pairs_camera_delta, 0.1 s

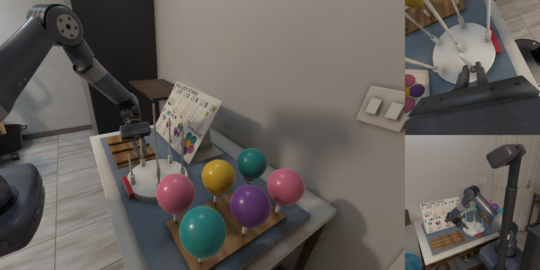R -238 72 755, 32 92 -21, -86 19 -48, 18. Base. Camera 1340, 5 -89 -45

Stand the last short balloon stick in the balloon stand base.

position x=+0 y=+0 z=+0 grip=+8 | base forward=+0 left=+0 turn_left=+0.0
